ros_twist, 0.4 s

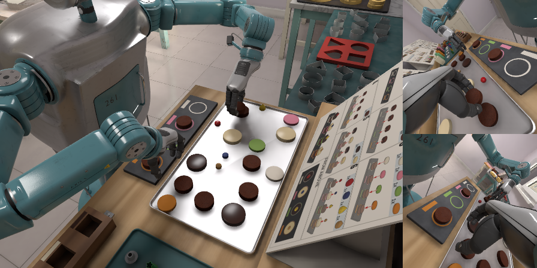R 422 -141 862, 0 1 -100, 0 100 1, 58, tips 15 10 125, 22 83 125, 4 84 125. L 485 141 858, 1 0 -100, 0 100 0, 39, tips 15 -19 124, 21 -73 126, 4 -74 125. Base. Camera 740 -489 1403, -37 61 -70, 88 47 -6

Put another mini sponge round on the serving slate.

right_twist: {linear: {x: 0.184, y: -0.043, z: -0.013}, angular: {x: 0.00, y: 0.00, z: 0.00}}
right_gripper: {position: 0.058}
right_thumb: {thumb_x: 0.000, thumb_y: 0.000, thumb_z: 0.000}
right_index: {index_x: 0.000, index_y: 0.000, index_z: 0.000}
right_middle: {middle_x: 0.000, middle_y: 0.000, middle_z: 0.000}
left_twist: {linear: {x: -0.211, y: -0.019, z: -0.001}, angular: {x: 0.00, y: 0.00, z: 0.00}}
left_gripper: {position: 0.037}
left_thumb: {thumb_x: 0.000, thumb_y: 0.003, thumb_z: 0.000}
left_index: {index_x: 0.000, index_y: 0.000, index_z: 0.000}
left_middle: {middle_x: 0.000, middle_y: 0.000, middle_z: 0.000}
cmd_vel: {linear: {x: 0.000, y: 0.000}, angular: {z: 0.000}}
